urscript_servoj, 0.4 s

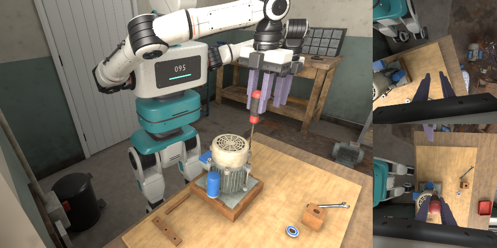R joints 120 -5 -96 58 -60 99 -29, 460 65 336, 0 0 -100, 100 6 0, 29. L joints 120 61 -100 110 110 -101 50, 400 289 270, 0 0 -100, 0 100 0, 30. Torso joints 390. Base. Camera 808 -420 597, -73 49 -49, 57 82 -2
servoj([2.0997, -0.0932, -1.6672, 1.0085, -1.0453, 1.7314, -0.5133]) # right
rq_move(198) # right
servoj([2.0981, 1.0590, -1.7390, 1.9242, 1.9144, -1.7588, 0.8713]) # left
rq_move(196) # left
set_torso([0.390])
set_base([0.000, 0.000, 0.0000])

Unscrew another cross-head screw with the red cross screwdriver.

servoj([2.1498, -0.1002, -1.7540, 1.0059, -0.9645, 1.6869, 0.3010]) # right
rq_move(254) # right
